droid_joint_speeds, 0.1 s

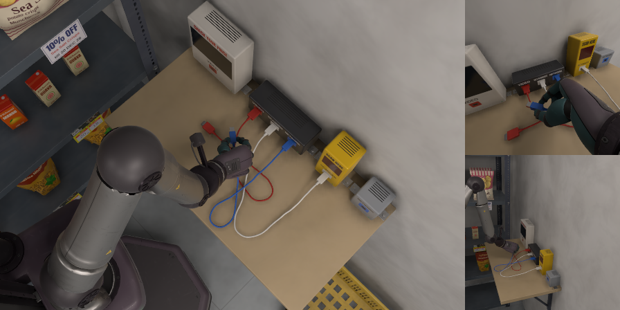R joints -8 38 -2 130 -12 -43 62, 514 118 80, 30 61 -73, 89 -45 0, 4, tips 17 33 125, 16 60 126, 7 45 63, -10 42 56, -22 42 51. Torso joints 733. Camera 269 -247 1275, 18 27 -95, 83 -56 0

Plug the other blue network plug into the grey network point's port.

[0.17, 0.06, -0.25, -0.13, 0.27, 0.08, 0.11, 1.00, 0.000, 0.000, 0.000, 0.000, 0.000, 0.000, 0.000, 0.000, 0.000, 0.000, 0.000, 0.000, 0.000, 0.000, 0.000, -0.004]
